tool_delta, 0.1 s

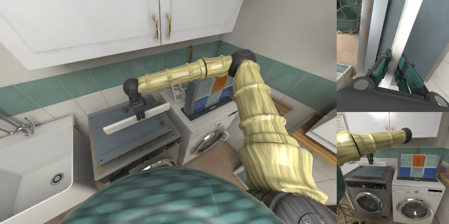R -176 534 447, -7 99 11, -50 -13 86, 20. Base. Head -8 48. Camera 1588, 0 75 67, 100 0 0

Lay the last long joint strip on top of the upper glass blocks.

R464479466497500500492 B500500500 E500500
